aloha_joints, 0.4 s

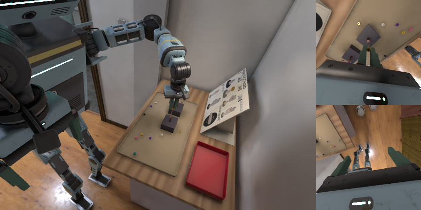R joints 121 42 -74 100 110 -115 64, 416 -221 402, 0 0 -100, 0 -100 0, 110. L joints 125 50 -124 97 103 -72 -14, 485 318 157, 0 -1 -100, -81 -58 0, 12. Torso joints 497. Base. Camera 655 -287 710, -29 69 -66, 88 46 9
[2.180, 0.870, -2.168, 1.696, 1.799, -1.255, -0.236, 0.11, 2.108, 0.741, -1.285, 1.747, 1.919, -2.004, 1.119, 1.00, 0.497, 0.000, 0.000, 0.000]

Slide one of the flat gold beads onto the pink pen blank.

[2.048, 0.869, -2.131, 1.675, 1.716, -1.195, -0.219, 0.08, 2.106, 0.741, -1.286, 1.747, 1.919, -2.004, 1.119, 1.00, 0.498, 0.000, 0.000, 0.000]
